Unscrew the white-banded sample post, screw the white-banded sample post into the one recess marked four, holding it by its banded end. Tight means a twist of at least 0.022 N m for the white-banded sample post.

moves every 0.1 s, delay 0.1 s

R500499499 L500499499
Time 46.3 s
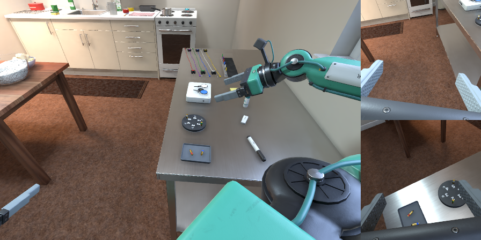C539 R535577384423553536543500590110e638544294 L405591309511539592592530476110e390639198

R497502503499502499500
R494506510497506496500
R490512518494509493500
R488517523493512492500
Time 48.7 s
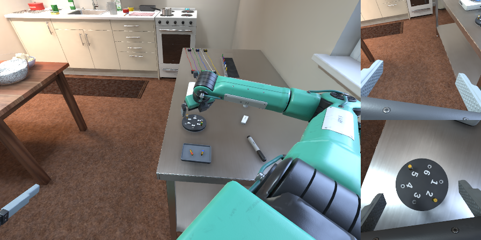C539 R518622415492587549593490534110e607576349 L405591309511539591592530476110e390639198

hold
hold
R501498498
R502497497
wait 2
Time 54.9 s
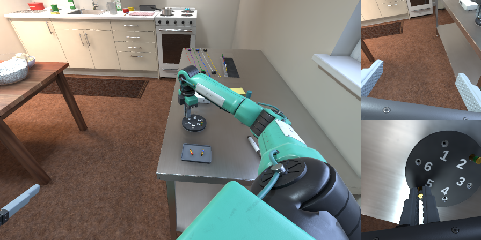C539 R510640427500600500549500413007e575600361 L406591309511539591592530476110e390639198

R500500498500443499500
R500500498500444499500
R500500498499443499500
R501500498499444499500
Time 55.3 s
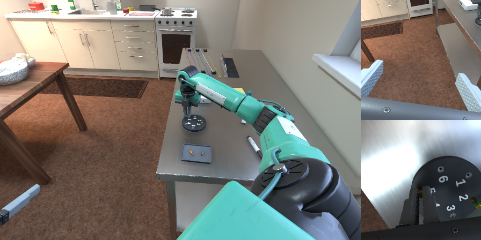C539 R510640427500600501597500477007e577596362 L406591309511539591592530476110e390639197

R501500498500444499500
R501500498500444499500
R501500498499443499500
R501500498499443499500
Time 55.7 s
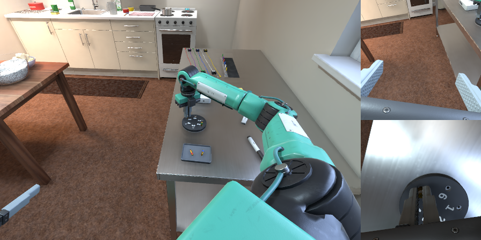C539 R510640427500600501583500555007e578593363 L406591309511539591592530476110e390639197

R501500498499444499500
R501500498500443499500
R501500498500443499500e499499501
R501500498500443499500
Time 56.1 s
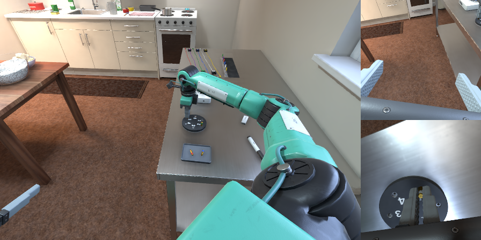C539 R510640427500600501516500599007e579590363 L406591309511539591592530476110e390639197

R501500498499444499500
R501500498499444499500
R501500498500444499500
R501500498500444499500
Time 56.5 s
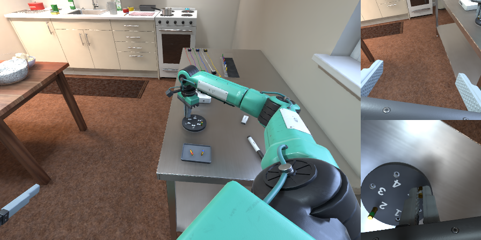C539 R510640427500600500439500579007e579589364 L406591309511539591592530476110e390639198

R501500498500443499500
R501500498500444499500
R501500498500443499500
R501500498500443499500
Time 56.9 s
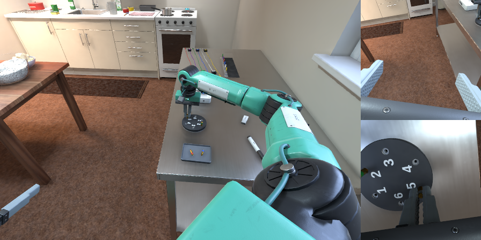C539 R510639427499600501400499509007e580587364 L406591309511539591592530476110e390639198

R501500498500447499500
R501500498500467499500
R501500498500487499500
hold
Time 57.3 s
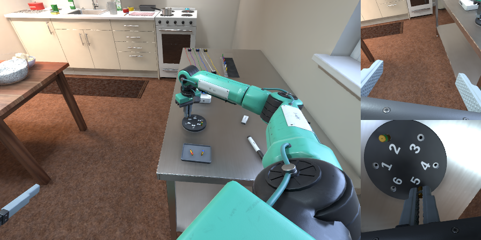C539 R510639427499600501413499451007e580585364 L406591309511539591592530476110e390639198

R501500498500500499500
R500499499500500500500
hold
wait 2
R500499499500500500510
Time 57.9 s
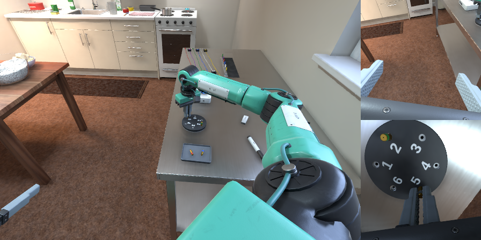C539 R510639427499600500413499450007e580585364 L406591309511539591592530476110e390639198

R500499499500500500507
R500498498500502500500
R501499498500519499500
R501499498500540499500
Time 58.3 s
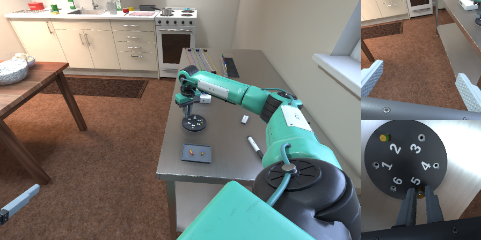C539 R510639427499600500411499454014e580585364 L405591309511539591592530476110e390639197

R500500498500552500500
R500499499501556501500
R500499499501556500500
R500498498500556500500
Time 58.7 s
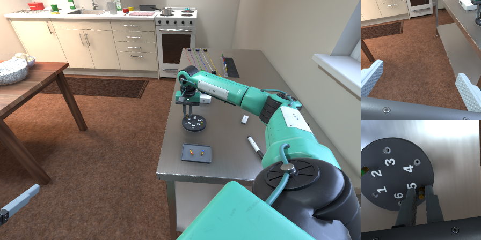C539 R510640427500600500403500526014e580586364 L405591309511539591592530476110e390639197

R500498498500557501500
R500499499501556501500
R500499499501557500500
R500499499500557500500
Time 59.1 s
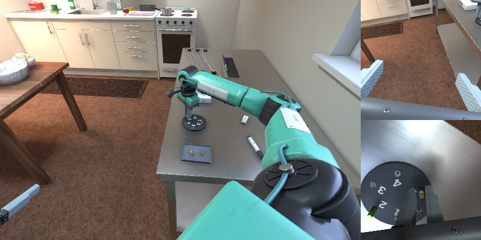C539 R510640427500600500453500588014e580588364 L406591309511539591592530476110e390639197

R500499499500557501500
R500498499501556501500
R500498498501556500500
R500498498501557500500
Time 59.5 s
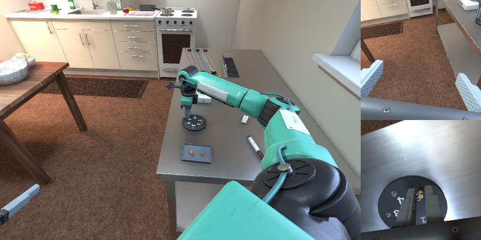C539 R510640427500600500532500595014e579589364 L406591309511539591592530476110e390639197

R500499499500556500500
R500498499500556501500
R500498499501556501500e495510499
R500499498501557500500
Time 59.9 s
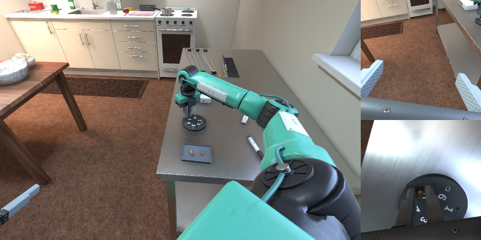C539 R510640427500600500592500540014e578591363 L406591309511539591592530476110e390639197

R500499498500556500500
R500498499500557500500
R500498499501556500500
R500499499501556500500
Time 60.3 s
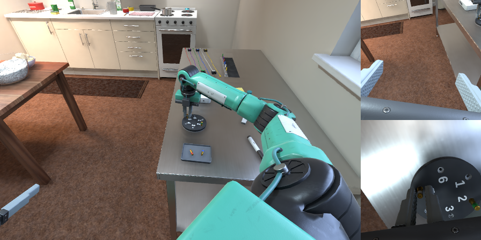C539 R510640427500600500592500461014e577595362 L406591309511539591592530476110e390639198

R500499499501556501500
R500499499500557501500
R500498499500556501500
R500498499500556500500
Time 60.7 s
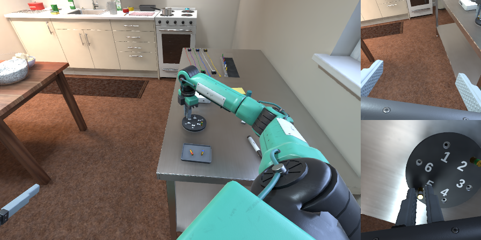C539 R510640427500600500534500406014e576598362 L406591309511539591592530476110e390639198

R500499498500556500500e491513497
R500499498500554500500
R500498499501538500500
R500498499501516500500
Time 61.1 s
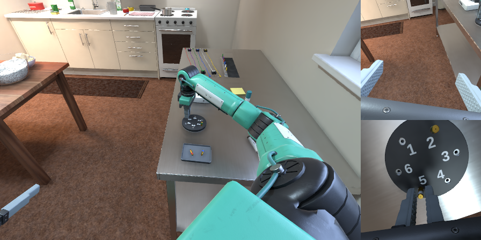C539 R510640427500600500458500409014e574602360 L406591309511539591592530476110e390639197

hold
R500499499500500500500
hold
R500499498500500500493
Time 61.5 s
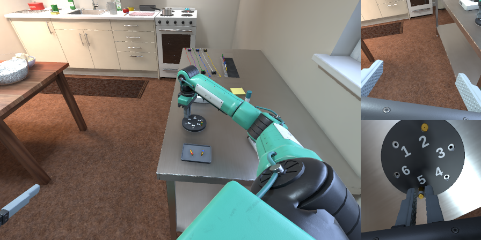C539 R510640427500600500452500412014e573603360 L406591309511539591592530476110e390639198

hold
R500498499500500500497
hold
R500498499500498500500
